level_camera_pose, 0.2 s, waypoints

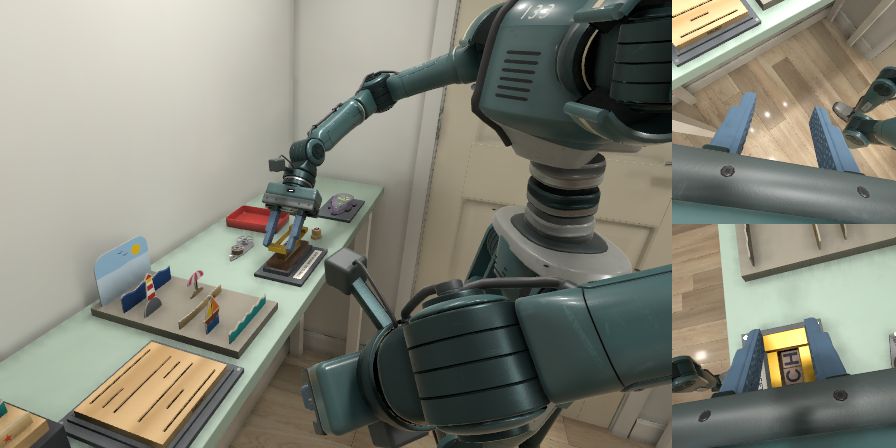R -94 368 710, -21 73 -65, -95 0 31, 39. L 21 303 288, -29 74 61, 90 0 43, 52. Base. Camera 438, 2 41 91, 100 -5 0
R476592427479573435405500531039 L505576322471574561590500543052 B500500500

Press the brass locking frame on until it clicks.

R476592427479573435405500531000
